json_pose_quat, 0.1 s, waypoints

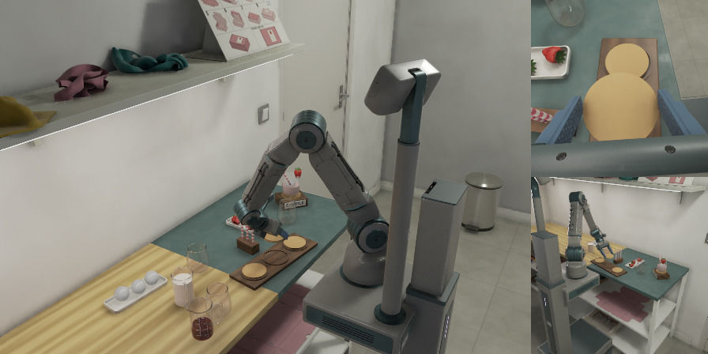R 406 -2 119, 0 -71 -70, -100 1 -1, 83. Base. Camera -399 1248 1015, 51 -76 -42, -84 -55 -2
{"arm": {"position": [0.406, -0.002, 0.119], "rotation": [0.272, 0.648, -0.657, 0.273], "gripper": 0.083}, "base": [0.000, 0.000, 0.000]}

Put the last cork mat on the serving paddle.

{"arm": {"position": [0.406, -0.001, 0.064], "rotation": [0.273, 0.648, -0.657, 0.271], "gripper": 0.079}, "base": [0.000, 0.000, -0.001]}
